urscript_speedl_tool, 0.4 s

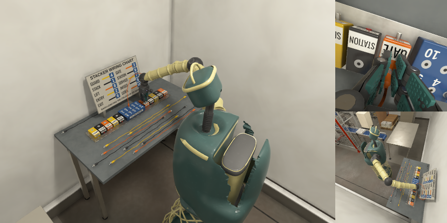R -192 1291 1759, -5 100 7, -67 2 -74, 12. Base. Camera 2212, 1 63 78, 100 -1 0

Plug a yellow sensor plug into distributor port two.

speedl(in_tool([-0.001, 0.000, -0.007, 0.00, 0.00, 0.00]), a=5)
rq_move(194)
set_base([0.000, 0.000, 0.000])
